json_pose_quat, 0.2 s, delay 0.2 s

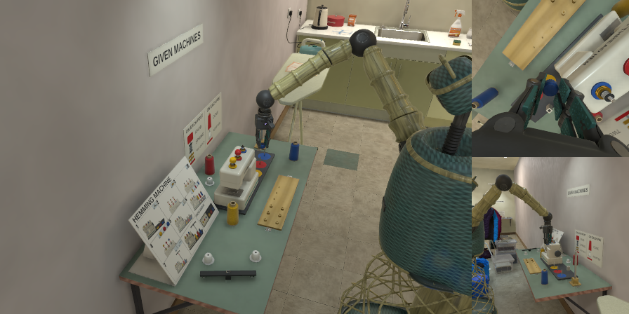R 720 -423 994, 0 0 -100, 93 36 0, 26. Base. Camera 514 1190 1933, 17 -83 -54, -98 -22 2
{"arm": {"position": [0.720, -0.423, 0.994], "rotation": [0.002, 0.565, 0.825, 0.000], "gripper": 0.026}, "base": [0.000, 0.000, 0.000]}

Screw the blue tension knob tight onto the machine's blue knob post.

{"arm": {"position": [0.748, -0.404, 1.023], "rotation": [0.002, 0.337, 0.941, 0.001], "gripper": 0.001}}
